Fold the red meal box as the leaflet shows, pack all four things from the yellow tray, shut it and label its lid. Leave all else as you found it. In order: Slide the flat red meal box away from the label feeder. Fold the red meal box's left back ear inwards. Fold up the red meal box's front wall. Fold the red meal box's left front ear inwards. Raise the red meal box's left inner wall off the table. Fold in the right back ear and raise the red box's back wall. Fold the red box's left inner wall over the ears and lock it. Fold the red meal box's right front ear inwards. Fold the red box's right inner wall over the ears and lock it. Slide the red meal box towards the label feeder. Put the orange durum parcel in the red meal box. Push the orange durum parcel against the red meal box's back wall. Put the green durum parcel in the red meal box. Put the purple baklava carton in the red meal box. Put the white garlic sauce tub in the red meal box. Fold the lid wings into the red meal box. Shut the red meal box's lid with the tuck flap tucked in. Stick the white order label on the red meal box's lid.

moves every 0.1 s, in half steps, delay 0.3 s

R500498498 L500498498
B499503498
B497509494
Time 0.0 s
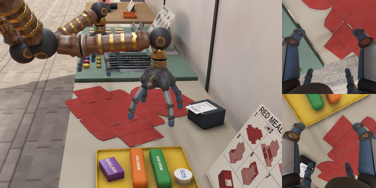C525 R521651539500600500454500589196t500390679i609500679m500609679r391500679e417586534 L454648655500600500545500411195t500610679i610500679m500390679r390500679e380610589

B494518489
B492528484
B489537479
R494498503 L494500503 B487544475
B485549472
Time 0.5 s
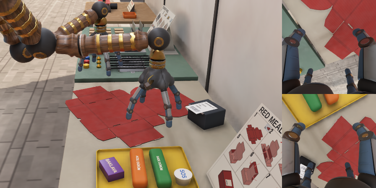C525 R518651539500600500457500590196t500390679i609500679m500609679r391500679e414586536 L454648656500600500543500410195t500610679i610500679m500390679r390500679e378610592

B485553469
B484557466
B484558465
B483558466
B484557467
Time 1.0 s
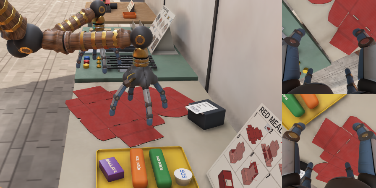C525 R502651542500600500466500594196t500390679i609500679m500609679r391500679e400586549 L451648666500600500534500406195t500610679i610500679m500390679r390500679e370610608

B484554468
B486549471
B487544474
B489537478
B491529483
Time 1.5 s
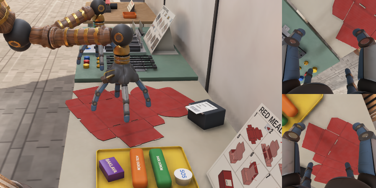C525 R485651548500600500479500598196t500390679i609500679m500609679r391500679e384586567 L450649677500600500521500402195t500610679i610500679m500390679r390500679e362610630

B494520488
B497511493
hold
hold
hold
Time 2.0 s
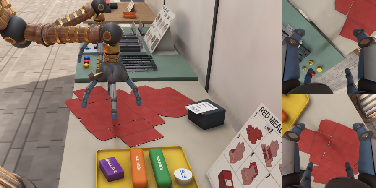C525 R476651552500600500486500599196t500390679i609500679m500609679r391500679e376586579 L450648683500600500514500401195t500610679i610500679m500390679r390500679e359610644

hold
hold
hold
hold
hold
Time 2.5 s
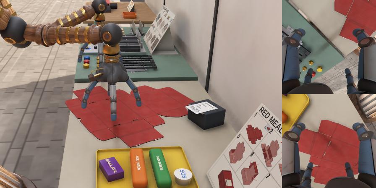C525 R476651551500600500486500599196t500390679i609500679m500609679r391500679e376586580 L451648683500600500514500401195t500610679i610500679m500390679r390500679e359610644

hold
R498494498 L498494498
R498482498e504482500 L498482498e504482502
R498466498e506464499 L498464498e504464502
R498454498e506456499 L498452498e506454501
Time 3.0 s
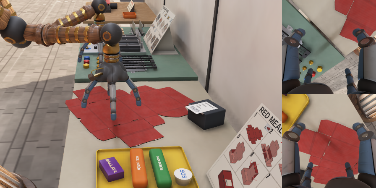C525 R476651551500600500486500599196t500390679i609500679m500609679r391500679e376586580 L450648683500600500514500401195t500610679i610500679m500390679r390500679e359610645

R498448498e506456499 L498448498e508456501
R498452498e506456499 L498450498e508456503
R498460498e506456499 L500458498e504456502
R498472498e506458495 L500472498e502458500
hold
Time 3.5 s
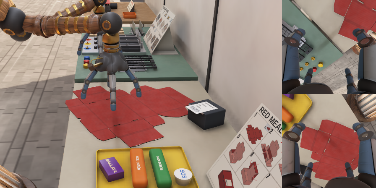C525 R476640552500600500486500599196t500390679i609500679m500609679r391500679e376578580 L450637683500600500514500401195t500610679i610500679m500390679r390500679e359602645

L498496496
hold
hold
hold
R520496498502504496500t500503500i497500500m500497500r503500500 L503496490502524498500t500497500i497500500m500503500r503500500
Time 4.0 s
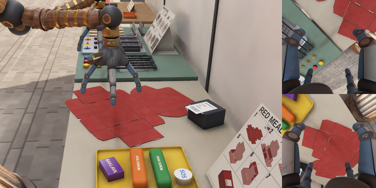C525 R476636552500600500486500599196t500390679i609500679m500609679r391500679e376570580 L450633683500600500514500401195t500610679i610500679m500390679r390500679e359594644

R542496498503510494500t500509500i491500500m500491500r509500500 L508498479506548495500t500491500i491500500m500509500r509500500
R548498498505512493500t500512500i488500500m500488500r512500500 L512498475507558493500t500488500i488500500m500512500r512500500
R548500498505510493500t500510500i489500500m500489500r511500500e540478498 L512498477507558493500t500490500i489500500m500511500r511500500
R546498498505510493500t500507500i489500500m500489500r511500500e540476498 L510498477508556495500t500493500i489500500m500511500r511500500
R548496500505512491500t500505500i489500500m500489500r511500500e538478495 L510498477508556495500t500495500i489500500m500511500r511500500
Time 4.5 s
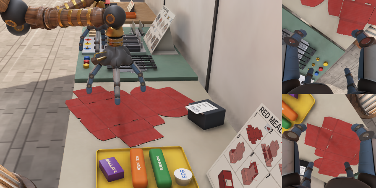C525 R482635552502600501490499600186t500397679i603500679m500603679r397500679e379569580 L452633680502600502490502400187t500603679i603500679m500397679r397500679e358595644

R548498498505512491500t500505500i489500500m500489500r511500500e537482491 L510498477508556497500t500495500i489500500m500511500r511500500
R548498498505510491500t500506500i489500500m500489500r511500500e537482491 L512500477510556497500t500494500i489500500m500511500r511500500
R550504497505510491500t500508500i489500500m500489500r511500500e539482486 L514504475510556495500t500492500i489500500m500511500r511500500
R552510499507512491500t500508500i489500500m500489500r511500500e541482482 L514512475510556497500t500492500i489500500m500511500r511500500
R556518499507512491500t500509500i489500500m500489500r511500500e544484478 L514522473514564499500t500491500i489500500m500511500r512500500
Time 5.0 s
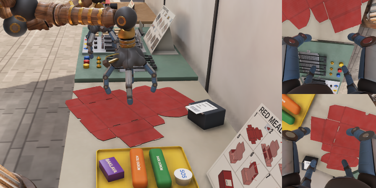C525 R497635552509599505501495600157t500409679i585500679m500585679r415500679e389563579 L456633675509599507439511421157t500591679i586500679m500414679r414500679e355596643

R560526499509514491500t500509500i489500500m500489500r511500500e544486472 L513532471518574498500t500491500i488500500m500512500r512500500
R562534498509516491500t500509500i488500500m500488500r512500500e547486466 L513542471520576498500t500491500i488500500m500512500r512500500
R562540498509514489500t500509500i488500500m500488500r512500500e549486461 L515550470520574498500t500491500i488500500m500512500r512500500
R558552499509512489500t500509500i488500500m500488500r512500500 L513560471518564498500t500491500i488500500m500512500r512500500
R554562499507510491500t500511500i487500500m500487500r513500500 L512570473514548497500t500489500i488500500m500512500r512500500
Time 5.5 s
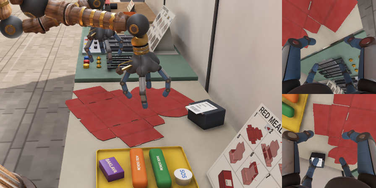C525 R513641552516598511512487598127t500423679i569500679m500569679r431500679e400559574 L461639668516598512405519474127t500578679i569500679m500431679r432500679e351598641

R546574498505506491500t500512500i487500500m500487500r513500500 L512580475510530495500t500488500i487500500m500513500r513500500
R538578499505502491500t500512500i487500500m500487500r513500500 L510584479508514495500t500488500i487500500m500513500r513500500
R526562498503502492500t500513500i487500500m500487500r513500500 L505560486504506496500t500487500i487500500m500513500r513500500
R514538499t500513499i487500499m500487499r513500499 L501530492502502496500t500487500i487500500m500513500r513500500
R502516500502500496500t500513499i487500499m500487499r513500499 L498510498t500487500i487500500m500513500r513500500
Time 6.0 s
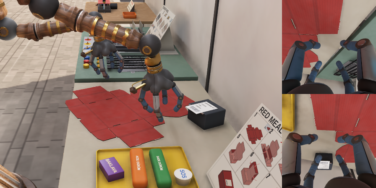C525 R529658553523596515520480596091t500439679i550500679m500550679r450500679e413556560 L465659661524596516405520523092t500561679i550500679m500450679r450500679e345599638

Rt500513500i488500500m500488500r512500500 Lt500487500i487500500m500513500r513500500
Rt500512500i495500500m500495500r505500500 Lt500487499i493500499m500507499r506500499
Rt500512500i495500500m500495500r505500500 Lt500487499i495500499m500505499r505500499
R498500498t500503500r503500499 Lt500498499i495500498m500505498r505500498
Rt500505497i488500495m500488495r512500495 Lt500493496i484500493m500516493r516500493
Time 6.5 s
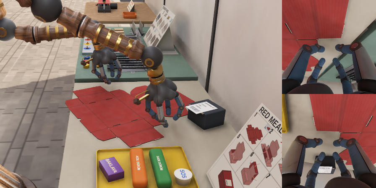C525 R533665553526595516520478596052t500460679i531500679m500531679r469500679e418557551 L466666660526595517406522525052t500540679i531500680m500469680r469500680e343600637

Rt500502500i499500500m500499500r501500500 Lt500497500i499500500m500501500r500500501
Rt500503501 L498496498t500498501i504500502m500496502r496500502
Lt500500503
Rt500501499i499500499m500499499r501500499 Lt500499500i499500500m500501500r501500499
Rt500508496i488500494m500488494r512500494 L498498498t500492496i487500494m500513494r513500494
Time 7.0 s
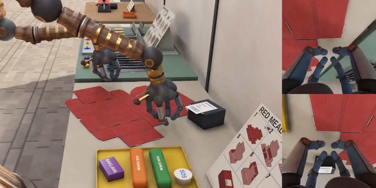C525 R533666553527595516520478596036t500469678i524500677m500524677r476500677e418557550 L466666660526595517406522525032t500529677i522500676m500478676r478500677e343600637

Rt500502500i501500500m500501500r499500500 Lt500498499i499500499m500501499r501500499
Ri504500502m500504502r496500502 Lt500500501i505500502m500495502r495500502
hold
hold
L500496500
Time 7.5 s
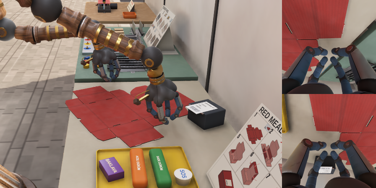C525 R533666553527595516520478596030t500474677i523500676m500523676r477500676e418557550 L466666660526595517406522525027t500526677i521500676m500479676r479500676e343600637

L502494502
L502494502
L504494502500500498500e509498493
L504494502e511498489
L504494500e511498493
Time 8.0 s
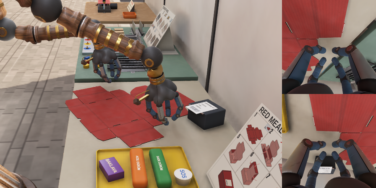C525 R533666553527595516520478596036t500472679i527500679m500527679r473500678e418557550 L466665660526595517406522525035t500528678i527500679m500473679r472500678e344600637

L502494502e512498495
L502494502502500498500e511498493
L504494500e511498491
L502494500e513496489
Le513496489
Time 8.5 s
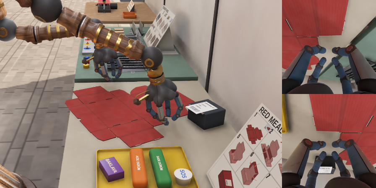C525 R533666553527595516520478596036t500472679i527500679m500527679r473500678e418557550 L468664661527595516406523525035t500528678i527500679m500473679r472500678e345600635

L500498500
L500498498e511498489
Le511498485
L498500496
L496502498e509498487
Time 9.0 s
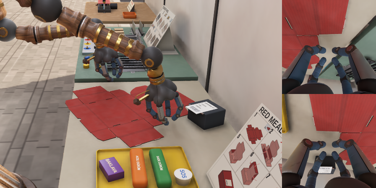C525 R533666553527595516520478596036t500472679i527500679m500527679r473500678e418557550 L469663661528595517406523525035t500528678i527500679m500473679r472500678e345599633

L494502499e510498483
L495502494e509498485
L494502499500500502500e509498487
L492504499e509498489
L494504497e507498489
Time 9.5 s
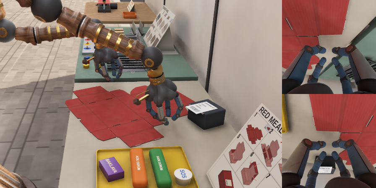C525 R533666553527595516520478596036t500472679i527500679m500527679r473500678e418557550 L468664661528595517406523525035t500528678i527500679m500473679r472500678e346599629

L494502497e507498489
L494502497e507498491
L494502499e507498491
L494502499498500502500
hold
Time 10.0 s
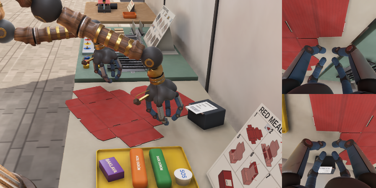C525 R533666553527595516520478596036t500472679i527500679m500527679r473500678e418557550 L467665660527595517406522525035t500528678i527500679m500473679r472500678e346599626

L498498498500500500500
L498498498
hold
hold
L498498500
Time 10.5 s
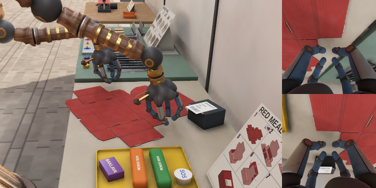C525 R533666553527595516520478596036t500472679i527500679m500527679r473500678e418557550 L466666660526595516406522525035t500528678i527500679m500473679r472500678e346599625

R498496498
R500494496
R505490491500502498500
R509486489
R511484487500502498500e512496479
R513482487500502496500e510502475
R514482483500502496500e510502473
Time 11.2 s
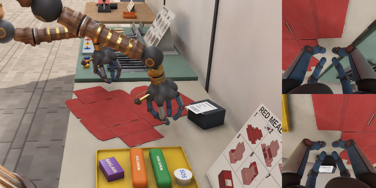C525 R534665552527595516520478595036t500472679i527500679m500527679r473500678e418557550 L466666660526595516406522525035t500528678i527500679m500473679r472500678e345599626

R516480482499502494500e512502475
R519480484499502494500e510500473
R519478486499502494500e511502471
R515480487500502496500e511502469
R513482489500502496500e509502469
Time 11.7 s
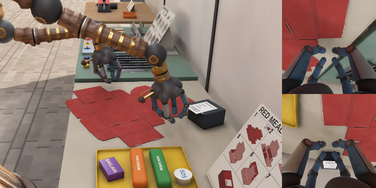C525 R539660548531594515521478595036t500472679i527500679m500527679r473500678e419558546 L466666660526595516406522525035t500528678i527500679m500473679r472500678e345599626

R511482491e509502469
R508484495502500496500e510504473
R506488497e507502471
R502492502e509500469
R496498502e507502471
